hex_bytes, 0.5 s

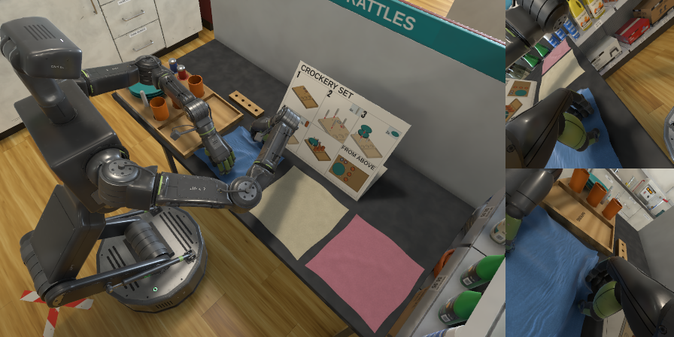R 27 938 773, -1 100 0, -64 0 77, 37, tips 16 21 124, 21 73 125, 4 73 125, -13 74 122, -27 75 109. L -126 939 655, 0 100 0, -66 0 75, 30, tips 15 -27 123, 21 -71 125, 4 -72 125, -12 -70 122, -28 -72 109. Base. Camera 1753, 0 82 57, 100 0 0

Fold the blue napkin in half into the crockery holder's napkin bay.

800800800800800800BCF7FC84680A8007BA80380079F8017FF7C98017FE7A08018027FB804800800800C067FE7B08087FE8778057FF8447FB8008448017FF845800800800800
